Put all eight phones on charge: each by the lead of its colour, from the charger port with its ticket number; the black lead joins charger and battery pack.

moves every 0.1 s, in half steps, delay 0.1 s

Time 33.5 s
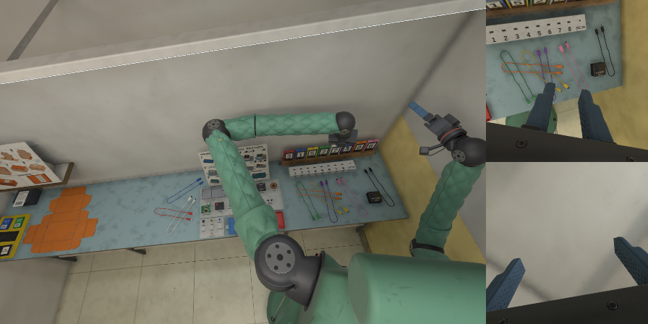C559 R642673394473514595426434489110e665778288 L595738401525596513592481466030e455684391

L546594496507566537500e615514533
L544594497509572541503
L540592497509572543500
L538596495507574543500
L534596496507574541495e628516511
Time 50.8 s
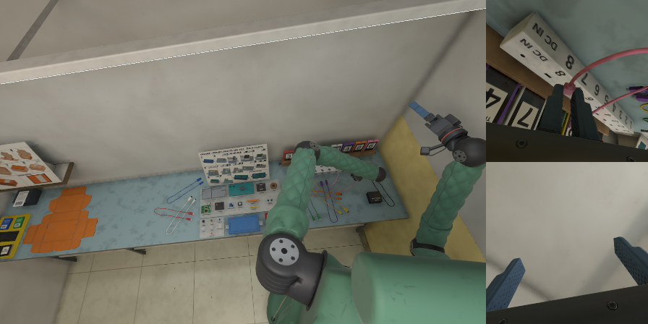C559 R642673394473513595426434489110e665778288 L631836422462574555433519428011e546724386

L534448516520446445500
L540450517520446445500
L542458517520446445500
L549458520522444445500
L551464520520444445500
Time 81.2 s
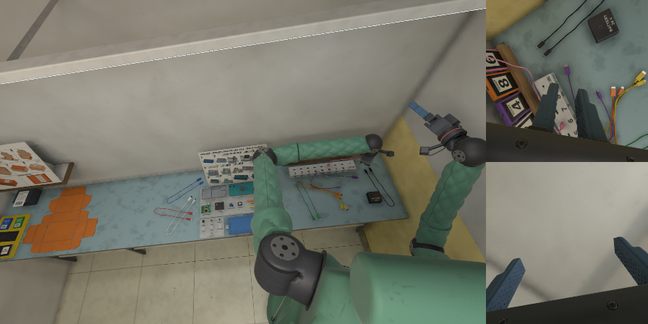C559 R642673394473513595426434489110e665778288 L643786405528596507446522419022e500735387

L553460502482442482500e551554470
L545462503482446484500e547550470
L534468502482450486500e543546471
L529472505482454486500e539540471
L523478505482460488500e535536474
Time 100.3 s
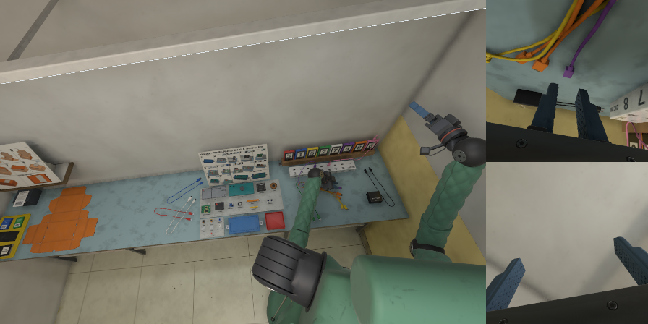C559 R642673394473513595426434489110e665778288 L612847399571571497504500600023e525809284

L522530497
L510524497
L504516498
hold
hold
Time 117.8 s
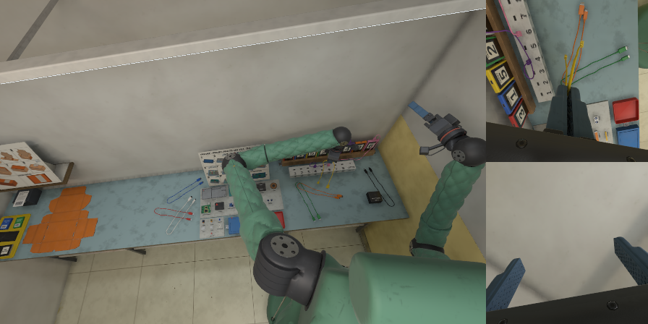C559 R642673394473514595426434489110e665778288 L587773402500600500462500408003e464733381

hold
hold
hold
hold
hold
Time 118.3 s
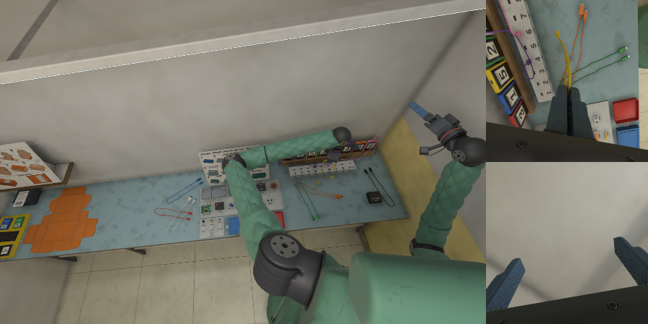C559 R642673394473514595426434489110e665778288 L587773402500600500462500408003e464733381

hold
hold
hold
hold
hold
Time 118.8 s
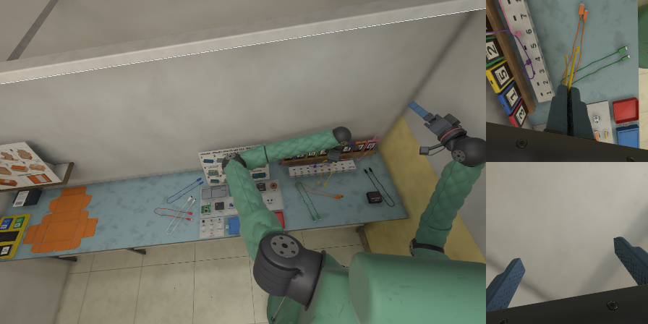C559 R642673394473514595426434489110e665778288 L587773402500600500462500408003e464733381

hold
hold
hold
hold
hold
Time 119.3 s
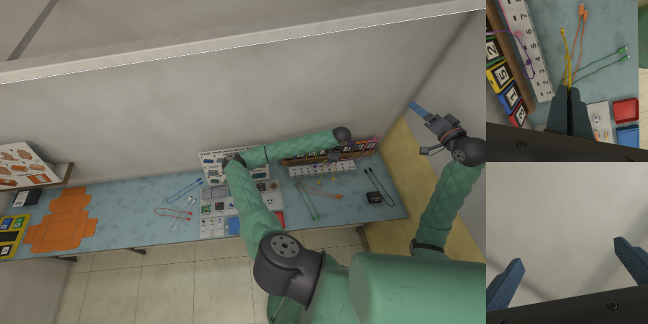C559 R642673394473514595426434489110e665778288 L587773402500600500462500408003e464733381

hold
hold
hold
hold
hold
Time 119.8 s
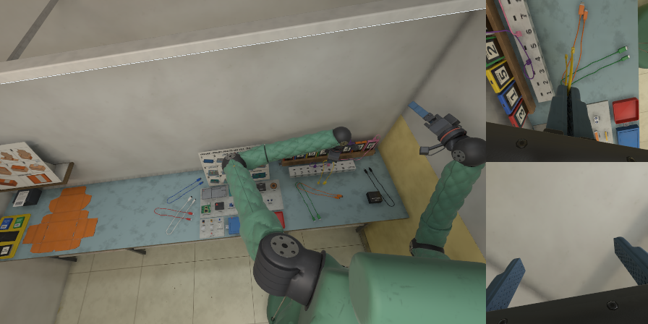C559 R642673394473514595426434489110e665778288 L587773402500600500462500408003e464734381

hold
hold
hold
hold
hold
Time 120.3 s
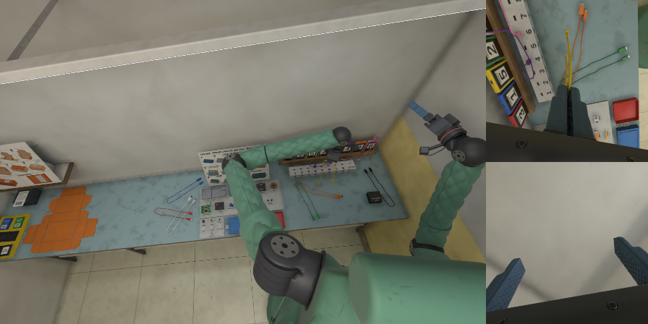C559 R642673394473514595426434489110e665778288 L587773402500600500462500408003e464733381

hold
hold
hold
hold
hold
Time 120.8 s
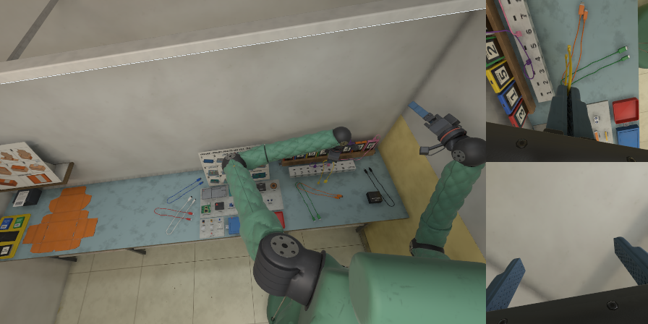C559 R642673394473514595426434489110e665778288 L587773402500600500462500408003e464733381

hold
hold
hold
hold
hold
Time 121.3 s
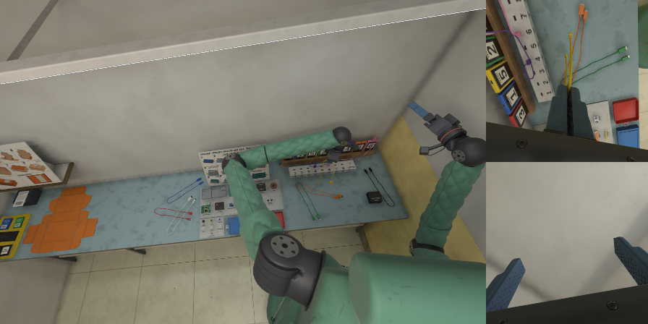C559 R642673394473514595426434489110e665778288 L587773402500600500462500408003e464733381

hold
hold
L502494498
L504490498500498500500
L508486497500496500500
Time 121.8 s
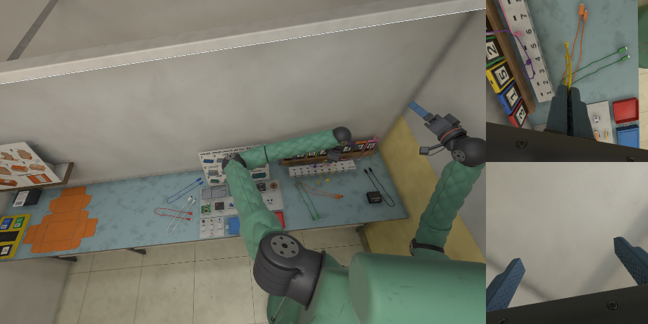C559 R642673394473514595426434489110e665778288 L587773402500600500462500408003e464733381

L512482497502492500500
L520480498502486502500
L528478499500480502500
L536476500500474500500
L540476499500468500500e548500514
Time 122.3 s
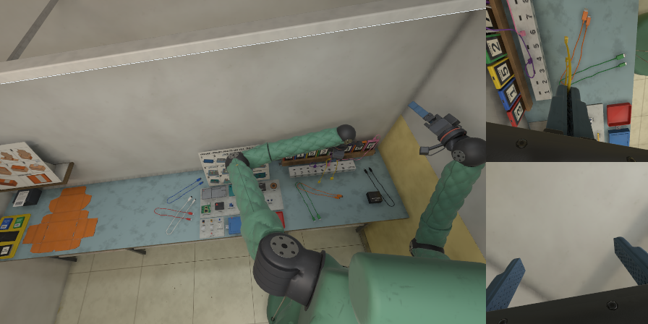C559 R642673394473514595426434489110e665778288 L592769403499600500472500404003e469734383

L548476500500460500500e553480524
L557474501500454500500e559478525
L563476503502446500500e569488520
L568480500502442500500e571480522
L571484502500436498500e575484517
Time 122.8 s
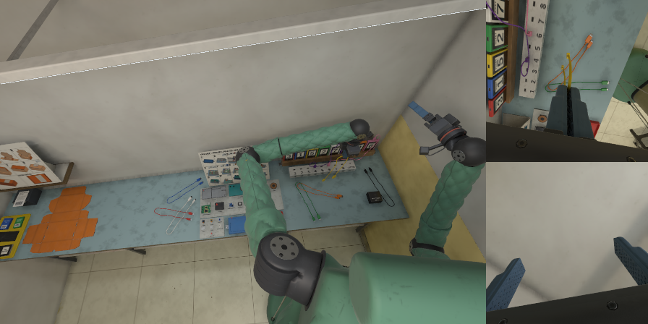C559 R642673394473514595426434489110e665778288 L605764404499600500511500401003e482730388

L571488502500434498500
L572494499500432500500e579502507
L573494501502432500500e580484513
L575494503502432500500e581492506
L575498503500432500500e586508496
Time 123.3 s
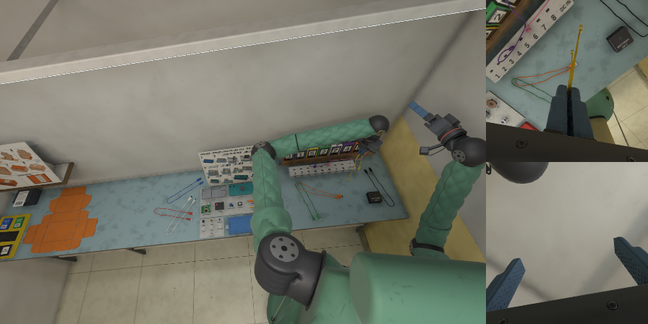C559 R642673394473514595426434489110e665778288 L623762405499600500562500422003e501727391

L579502503500436500500
L583504502502440500500
L579514501502448500500
L573522501502454500500
L559530503502460498500
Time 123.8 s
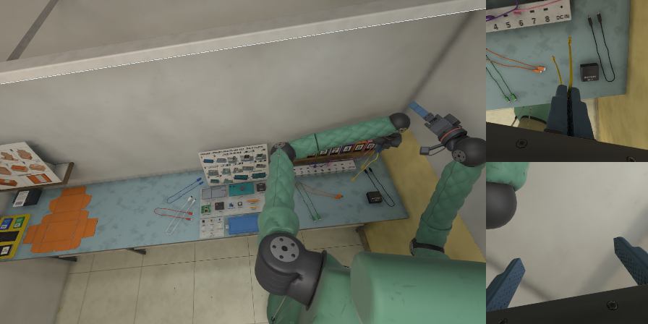C559 R642673394473513595426434489110e665778288 L646764407499600499597501474003e523730389

L542534501502466498500
L520540502502476498500
L502542500502482500500
L484550498500488500500
L467556496500494500500e479526490
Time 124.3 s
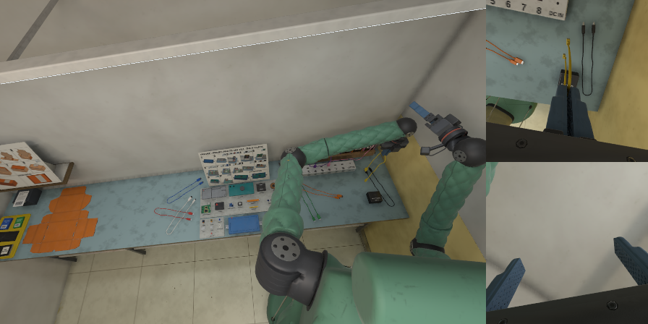C559 R643673394473513595426434489110e665778288 L656773408500600500600500502003e533736384

L445564496e457528493
L427570497e441534491
L417572494e430536488
L408572491e422536487
L407572493e422534485
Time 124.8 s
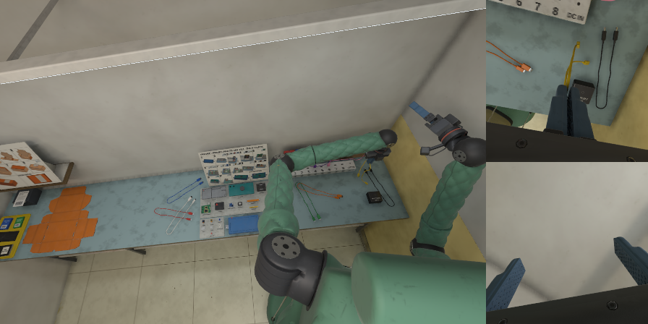C559 R642673394473513595426434489110e665778288 L641793407499600500600501506003e517745382

L407578493e421532481
L412582492e429528478
L414584492e433526476
L417584494e437526475
L416584492e438524473
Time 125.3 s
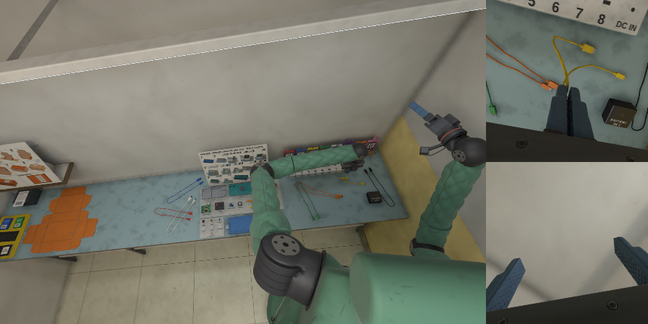C559 R642673394473513595426434489110e665778288 L616815405499600500600501506003e493753376

L416582492e440522473
L417580494e446524470
L423576493e454530465
L431568492
L439560493
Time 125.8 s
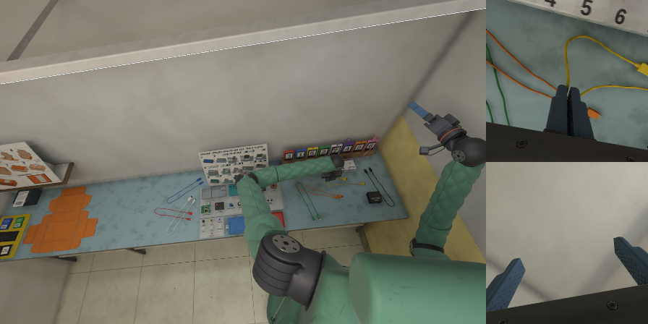C559 R642673394473514595426434489110e665778288 L594837404500600500600500506003e475759368

L447552494
L457540495
L465532496
L475524497
L482518498
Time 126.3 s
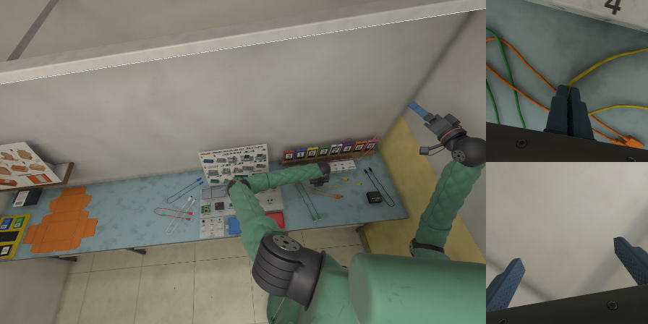C559 R642673394473514595426434489110e665778288 L580851403500600500600500506003e465762362

L488510497
L494504497
hold
hold
hold
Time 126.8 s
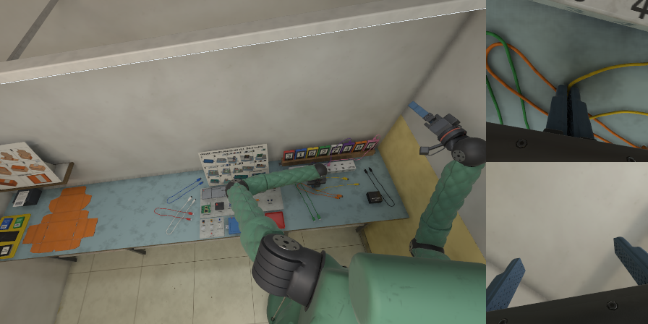C559 R642673394473514595426434489110e665778288 L577855403499600500600501506003e464762361

L502498498500500500519
hold
hold
hold
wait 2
L500482498
